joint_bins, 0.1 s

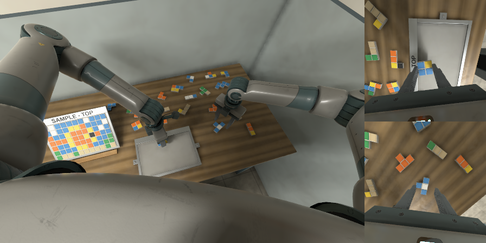R joints 65 33 -97 104 65 -77 110, 521 -141 64, -1 0 -100, -56 -83 1, 62. L joints 79 32 -127 128 -127 64 -128, 376 154 68, 0 -1 -100, -83 -56 1, 48. Torso joints 864. Base. Head 9 62. Camera 121 11 770, 47 7 -88, 15 -99 0

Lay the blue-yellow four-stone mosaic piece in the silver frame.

127 127 127 125 127 129 128 124 126 129 126 126 126 126 121 76 128 128 128 128 128 128
